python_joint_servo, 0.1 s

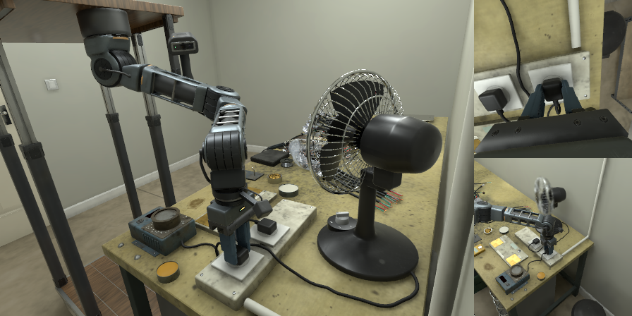R joints -24 69 90 78 -70 -85 126, 906 -150 801, 1 -1 -100, 0 -100 1, 35. Torso joints 328. Camera 1217 -489 1165, -61 73 -32, 78 61 -10
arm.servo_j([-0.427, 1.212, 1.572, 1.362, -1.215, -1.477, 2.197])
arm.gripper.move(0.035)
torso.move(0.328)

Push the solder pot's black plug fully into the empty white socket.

arm.servo_j([-0.425, 1.216, 1.568, 1.359, -1.226, -1.490, 2.199])
arm.gripper.move(0.000)
